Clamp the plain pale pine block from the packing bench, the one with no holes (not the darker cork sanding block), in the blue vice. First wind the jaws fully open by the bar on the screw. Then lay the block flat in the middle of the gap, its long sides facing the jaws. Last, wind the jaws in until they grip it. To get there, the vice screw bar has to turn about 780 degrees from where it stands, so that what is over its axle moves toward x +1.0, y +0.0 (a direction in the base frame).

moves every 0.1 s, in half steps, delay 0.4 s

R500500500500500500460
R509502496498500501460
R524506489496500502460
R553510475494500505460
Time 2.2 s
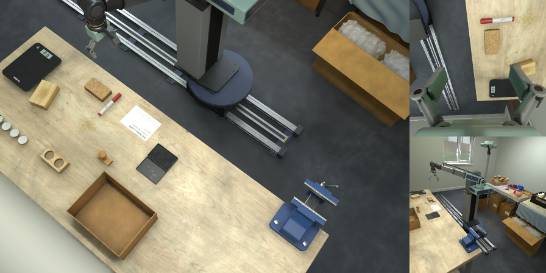C566 R420808478500600500437500422096e439757493

R583516461490502507460
R610520451485502509460
R620524446483502510461
R626524443482502513500
R627524441482502513500
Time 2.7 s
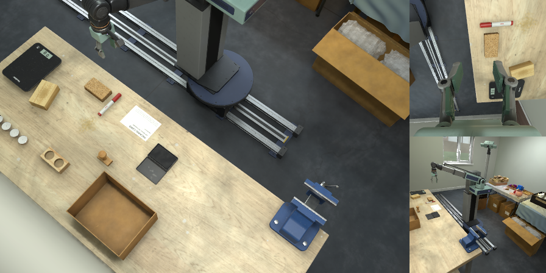C566 R427809474498600497437496423039e446759492

R627524441481502511500
R628524443481502511500
R625524442481500511500
R627524441481500511500
R627524441481500511500
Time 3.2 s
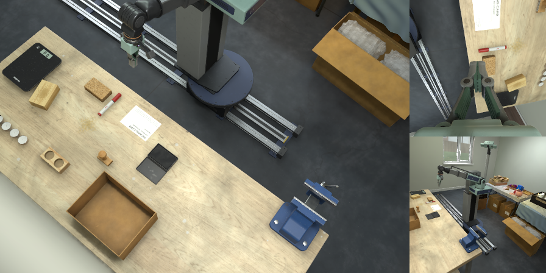C566 R453814463489598485437481425000e475765490

R628524443481502511500
R626524443481502511500
R628524443481502511500
R625524442481502511500
R627524441481502511500
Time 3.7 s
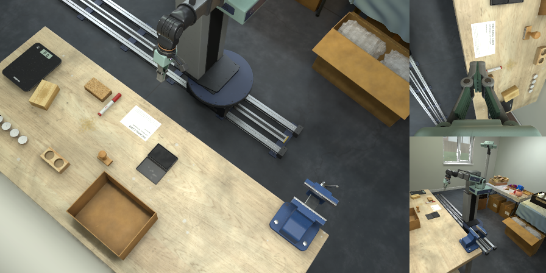C566 R480819451481594472438466429000e503772488

R628524443479502512500
R628524443479500512500
R628524443479500512500
R628522443481500511500
R628524443481502511500
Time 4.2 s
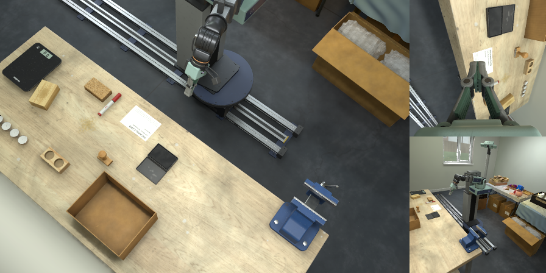C566 R507824439472587460441451436000e529780485

R628524443481502511500
R627524441481502511500
R627522441482500513500
R627524441482500513500
R628524443482500513500
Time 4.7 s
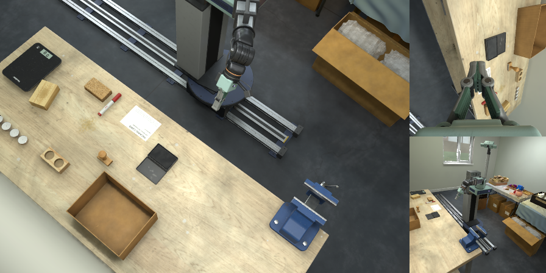C566 R534829427464578448445438444000e555788481

R626524443481502511500
R628522443481502511500
R628522443481502511500
R628522443481500511500
R628524443481500511500
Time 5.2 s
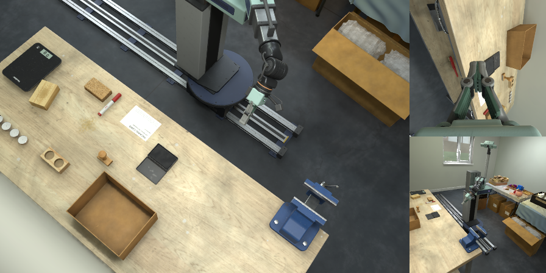C566 R560834415457566439451426454000e581798474

R628524443481500511500
R628524443481502511500
R628524443482502513500
R628524443484502512500
R628522443484500512500
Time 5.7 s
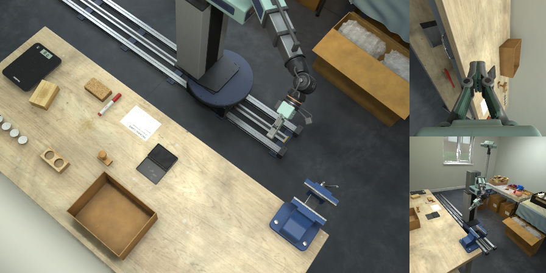C566 R587839403451554431457416466000e607808466

R626522443483500510500
R622522445483500510500
R606520453485500509500
R580516463488500508500
R549508477
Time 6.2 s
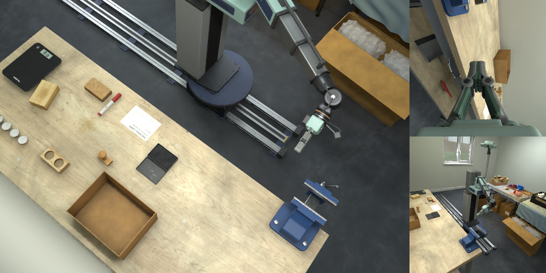C566 R614844391446540426464409477000e633819456

R524504489
hold
R503500501500500500500
R500500500
hold
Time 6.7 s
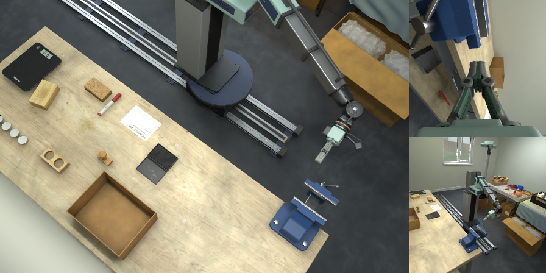C566 R630847384444531423469406485000e649826449

R501502497
R505510487
R511522471500502500500
R522538448500504500500
R530548431
R535550424500504500500
R534544427
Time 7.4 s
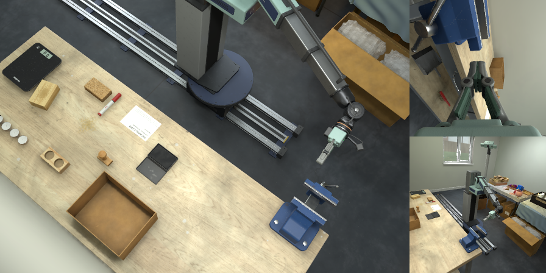C566 R631847383444531423469406485000e650826449

R540530439500502500500
R545520450
R552520456
R556534459
R557560458
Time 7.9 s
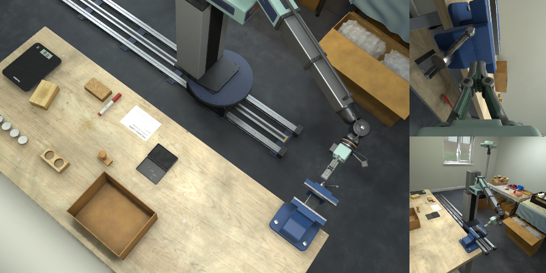C566 R638857368442531425468406486000e658835432

R551584463
R529600482
R503608501
R478608524
R453594542
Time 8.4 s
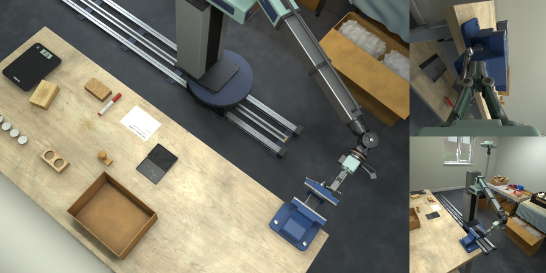C566 R648865360441531425468406486000e669843423

R429558560
R416524570
R414488571
R417456568
R436420552
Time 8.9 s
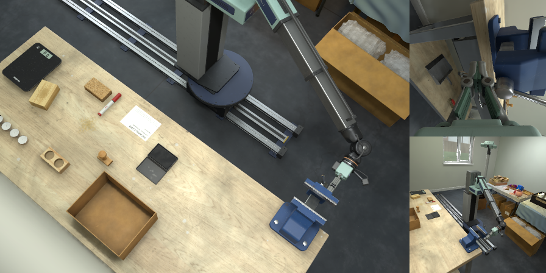C566 R646883363442530424469406486000e667858425

R458400533
R488392508
R514388487
R539402466
R564430448
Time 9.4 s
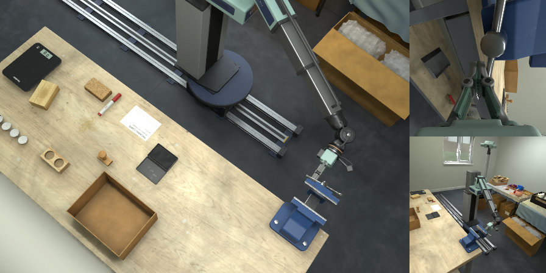C566 R631876375443532424468406485000e651851439

R580468436
R587500435
R585536436
R573568448
R547594467
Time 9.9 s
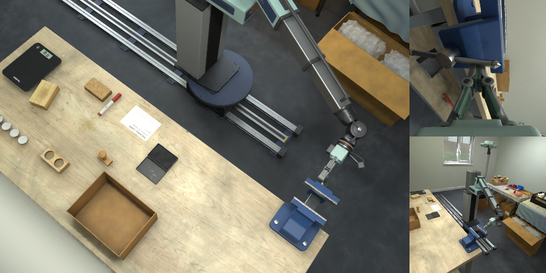C566 R638859369441532426468406485000e659837433

R521606488
R491610513
R466606531
R439576553
R422542565
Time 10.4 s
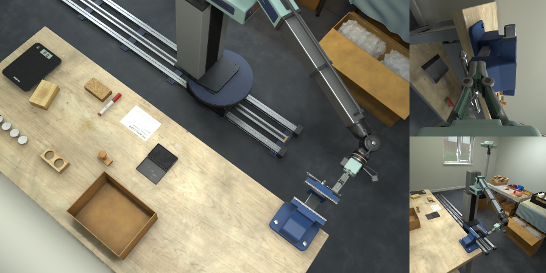C566 R650871360441530425469406487000e671848423

R416504570
R416474570
R426436559
R447410542
R474394521
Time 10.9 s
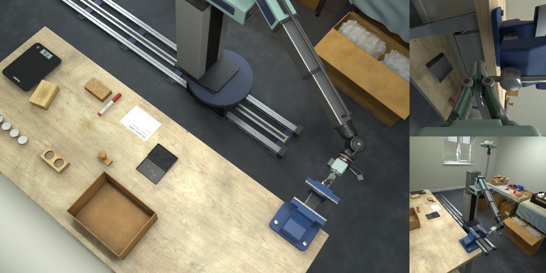C566 R640885369442531424469406486000e661860433

R502388499
R527392477
R553414458
R574452441
R585482436
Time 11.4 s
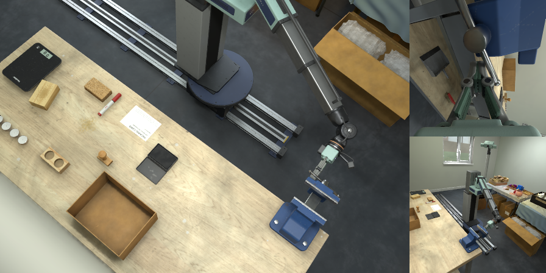C566 R631870376442532425468406485000e652845440

R581510438
R574532446
R553546462
R535544475
R522538485
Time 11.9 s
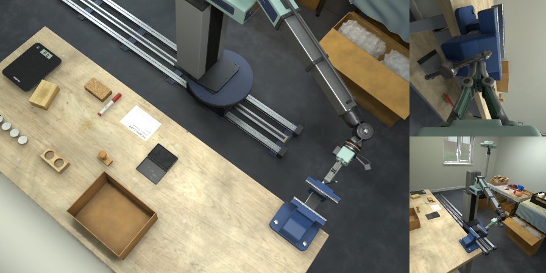C566 R644859367441531425468406486000e664837430

R514530491
hold
hold
hold
R503504501
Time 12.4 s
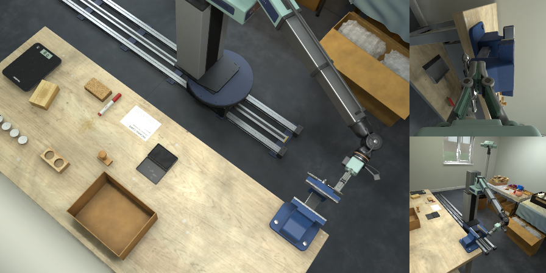C566 R651867361441531425468406486000e672845424

R505490502501500497500
R505470506500502496500
R501440517500504491500
R488414530499506489500
R462404546500506487500
R438408560500506485500
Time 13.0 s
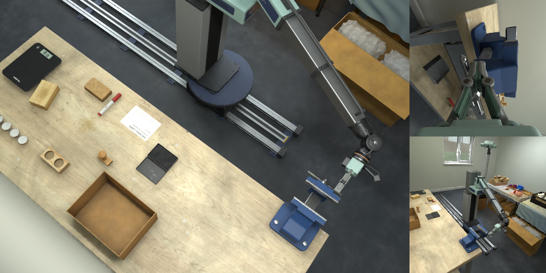C566 R652866361442531425468406486000e672844424

R412422567500508485500
R399438567500508485540
R385458560500508487540
R376478556500508487540
R372490551500508487540
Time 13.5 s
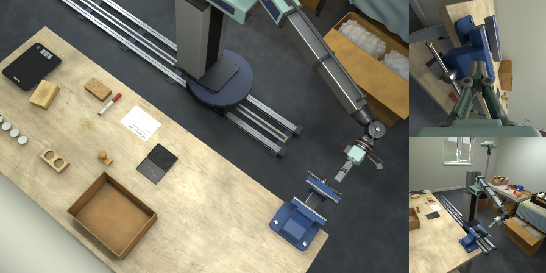C566 R644848370442537428458410488000e664825433

R368498548500508487540
R369500546500506485540
R367502547500506485532
R368502548498506486500
R368502548499508487500
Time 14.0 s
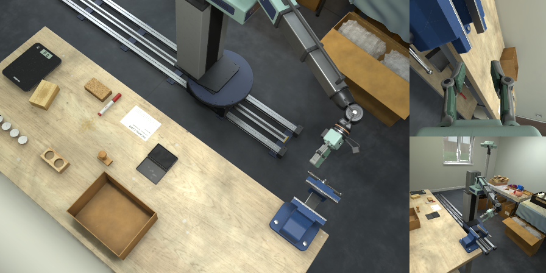C566 R618843382442543431449415490054e640817443

R370502548500508487500
R369502546500508487500
R367502547500508487500
R367502547500508487500
R368502548500508487500
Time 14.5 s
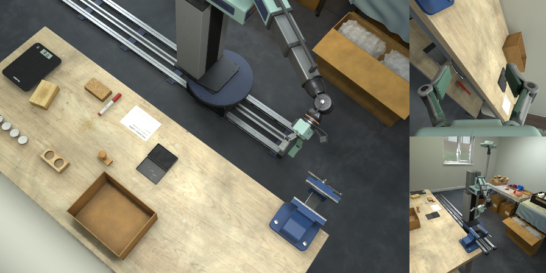C566 R593843391443548433441420493086e619814451

R368502548500508485500
R368502548500508485500
R367500547500508485500
R369500546500508487500
R370500548500508487500
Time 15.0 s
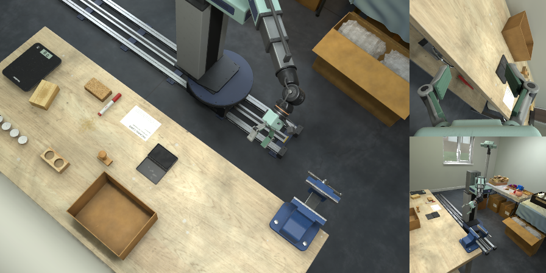C566 R563844401445554437432427497086e589811462

R370502548500508487500
R368502548500508485500
R367502547500508485500
R367502547500508485500
R370502548500508487500
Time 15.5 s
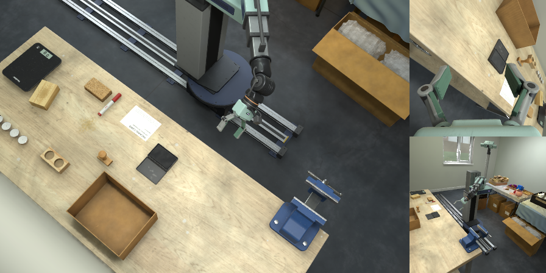C566 R535844411448560440424435500086e564809470

R370500548500508487500
R370500548500508487500
R367500547500508487500
R367502547500508485500
R367502547500508485500
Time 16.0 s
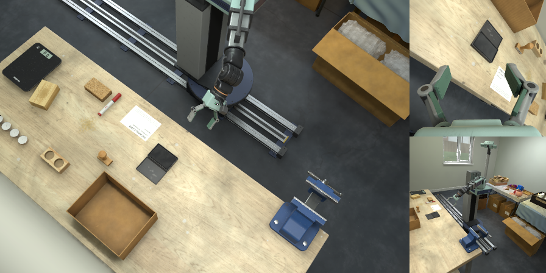C566 R507844420452566442418444505086e539806478

R370502548500508485500
R370502548500508487500
R370502548500506487500
R367500547500508487500
R367500547500508487500
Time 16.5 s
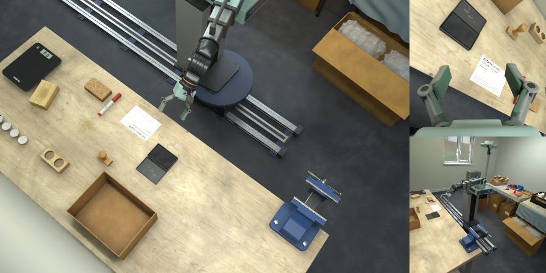C566 R479845430456571445412453509086e514804484

R367500547500508487500
R369502546500508487500
R368502548500508487500
R368502548500508487500
R368500548500508487500
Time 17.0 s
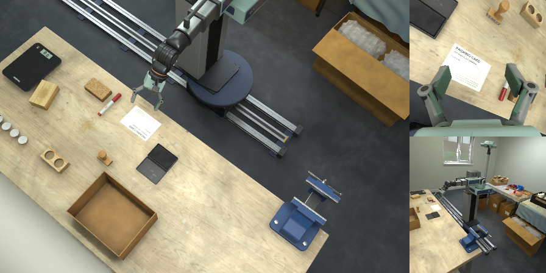C566 R452845439461575447408462514086e488802490

R369500546500508487500
R369502546500508487500
R369502546499506487500
R368502548500506485500
R368502548500506487500
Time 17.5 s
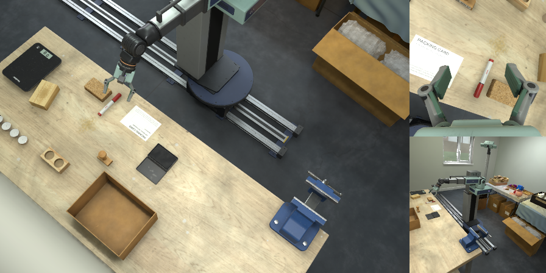C566 R424845449466579449406472519086e461801495

R367506547500508487500
R369512546500508487500
R371518545500508487500
R372526547500508487500
R374534546500508485500
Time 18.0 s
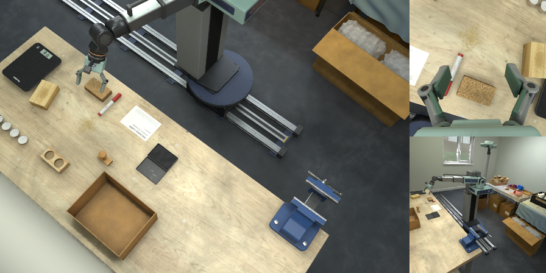C566 R396846458472582450405482523086e432800501

R374540546500508485500
R377546544500508487500
R381550542500506487500
R389550541500506487500
R409540532499506489500
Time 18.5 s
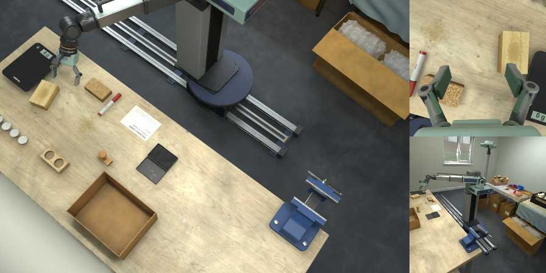C566 R369851468478585451405492529086e403803507

R434528524
R465516514
hold
hold
hold
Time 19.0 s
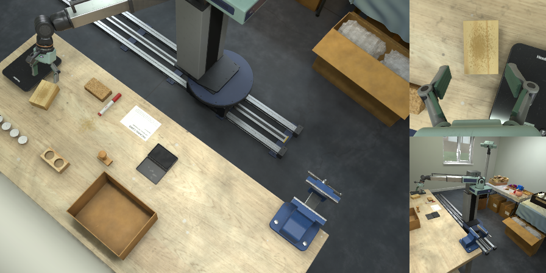C566 R347860475484586452406500533086e379810513

R506514499502504499500
R512530501502508499500
R520552504502512499500
R522562505500512500500
R521558503500510500500
R518550500
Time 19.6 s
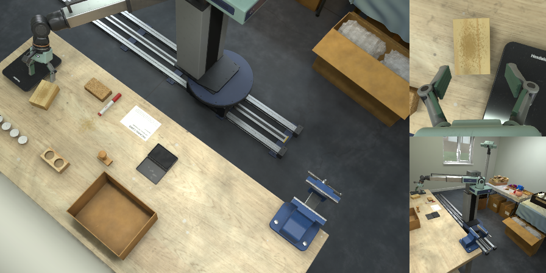C566 R346862476483587453406500534086e378813513

R514542498
R512538497
R508536498
R505532497
R504520498
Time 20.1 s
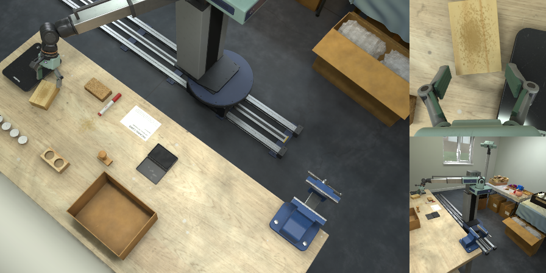C566 R350874477480587454409501540086e384823513

R502510499
hold
R500500500500500500460
R500500500500500500460
R500500500500500500460
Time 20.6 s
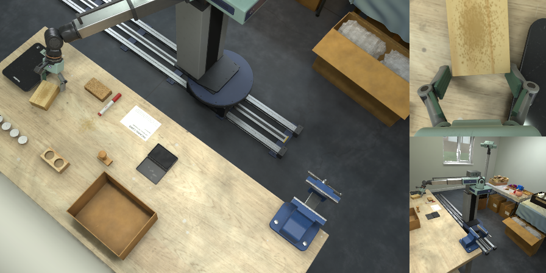C566 R351880476480587454409500541086e385828513

R500502500500500500460
R500500500500500500490
R500492500500500500490
R500478500500500500490
R499454498
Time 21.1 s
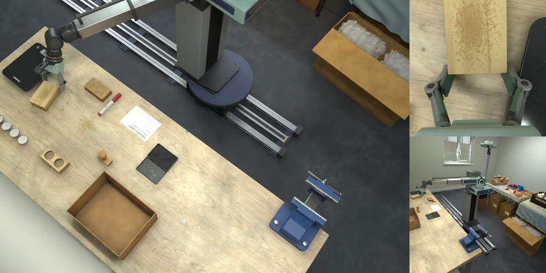C566 R351880476480587454409500541075e385828513

R500432500
R500418500
R500418500
R500430500
R500450500
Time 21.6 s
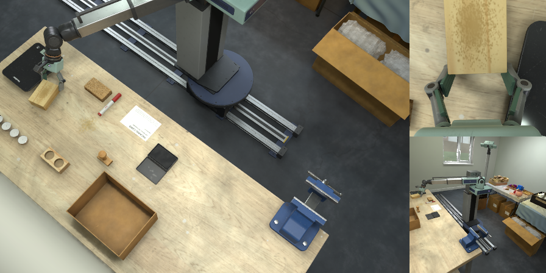C566 R351874476480587455409500541075e385822512

R500472500
hold
R500496500
hold
hold
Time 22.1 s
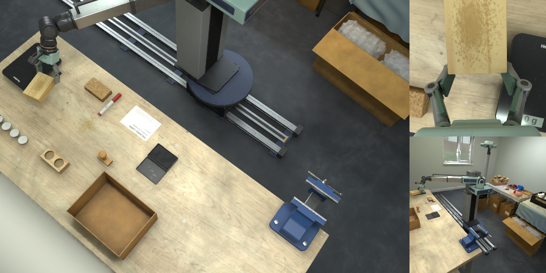C566 R351861476480587455409500541075e385811512

R511488495498498501500
R527476487498496501500
R553454475498490501500
R574438465498486501500
R594430456498484501500
R607434450497482499500
R616450446497482499500
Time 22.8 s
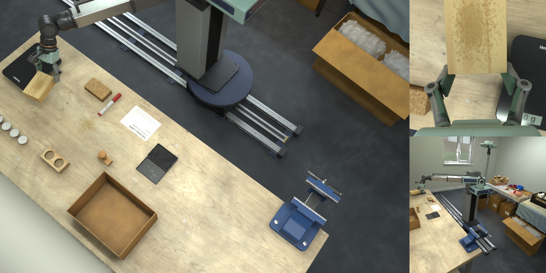C566 R354859475481587454408500539075e388808512

R621464441497480499500
R625482442499480498500
R627490441500480500500
R627494441498480501500
R627494441498482501500
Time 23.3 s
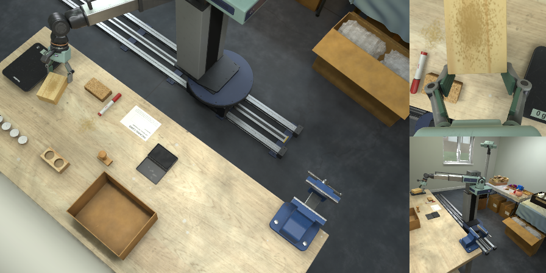C566 R374846466486586451404501528075e406797505

R627494441497482499500
R627496441497482499500
R627496441497480499500
R627496441497480499500
R626496439497480499500
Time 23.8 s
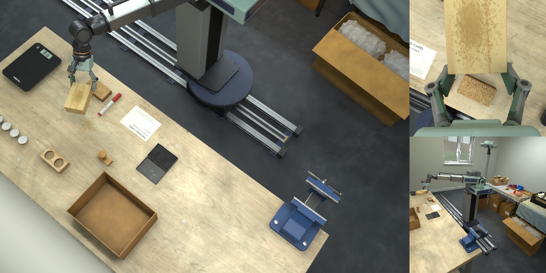C566 R401844453493586450401500514075e427796496

R627496441497480499500
R627496441497482499500
R627494441497482499500
R627494441497482499500
R627496441497480499500
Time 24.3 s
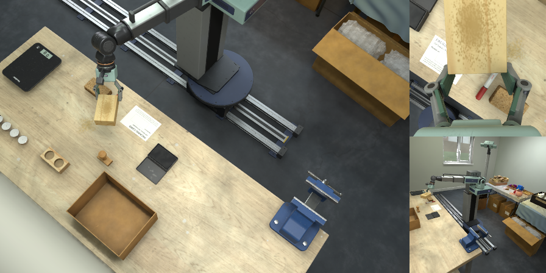C566 R427843441501586448400501500075e448796486

R627496441499480498500
R627496441499480498500
R627496441497482499500
R627496441497482499500
R627496441497482499500
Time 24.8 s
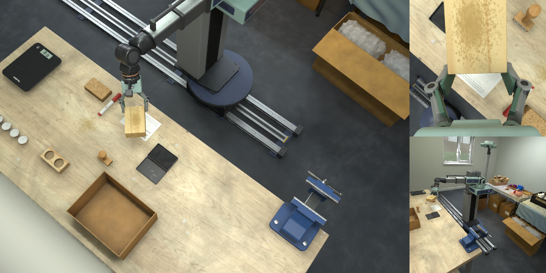C566 R454843429508585448401501487075e468796476

R627496441497480499500
R627496441497480499500
R627494441497480499500
R627494441497482499500
R625496442497482499500
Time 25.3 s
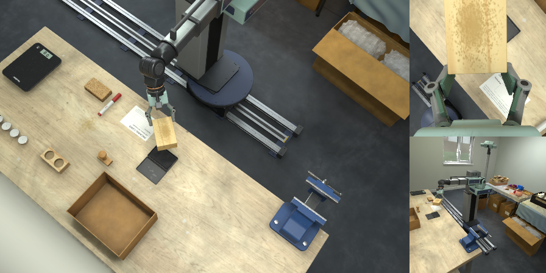C566 R481842416515585449404501474075e487795465

R626496443497482499500
R626496443499480498500
R627496441499480498500
R627496441499480498500
R627496441497482499500
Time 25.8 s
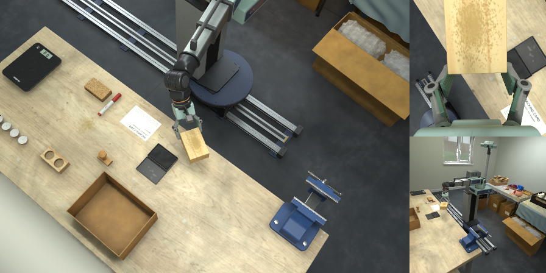C566 R505841405521584451408501462075e503795456

R627494441497482499500
R627494441497482499500
R627494441497480499500
R627496441497480499500
R626496443497480499500
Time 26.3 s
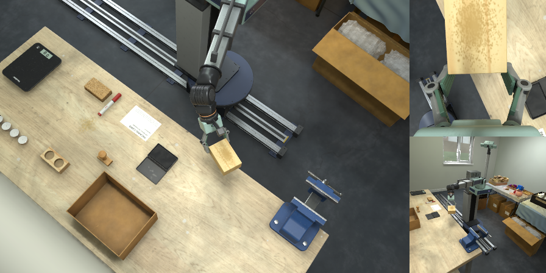C566 R532841393528584454414501449075e522794444

R626498443497482499500
R625498442499482498500
R621502443499482498500
R618506445499482498500
R612514448497484499500
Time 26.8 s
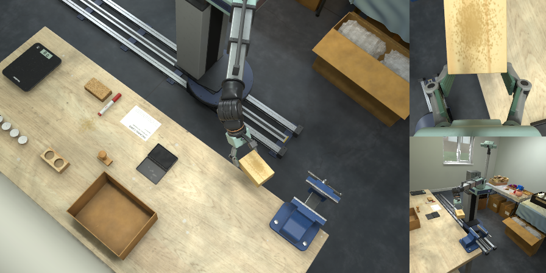C566 R561840380535584458423500437075e546794427

R607518450497484499500
R603520452497484499500
R599522456499484498500
R582518464499488498500
R562514471499490498500
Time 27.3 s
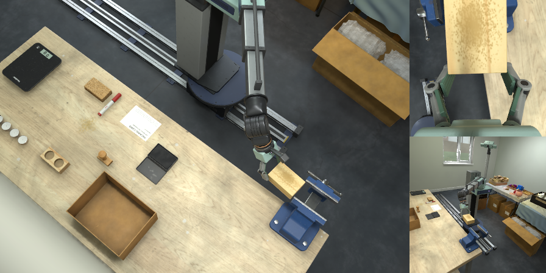C566 R587842368540583462431500428075e565796414

R534508484
hold
hold
R500498500
hold
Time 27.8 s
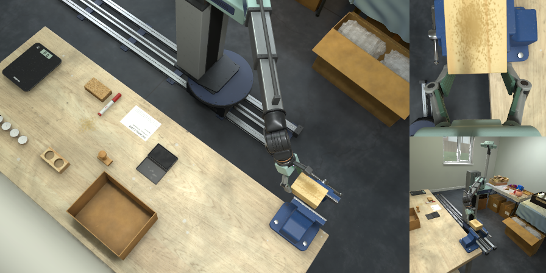C566 R604846360544583466438500421075e578799404

hold
R500508500
R500518500501500502500
R500528500
R500532500502500504500
R500542500503500505500
R500550500505500506500
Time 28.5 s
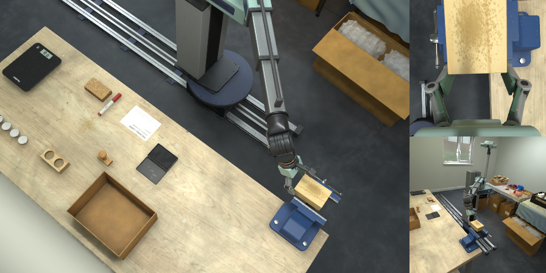C566 R606847360544583466439500421075e578800404

R503554496505500506500
R505550496504500505500
R508538494
R512530492501500502500
R514526491
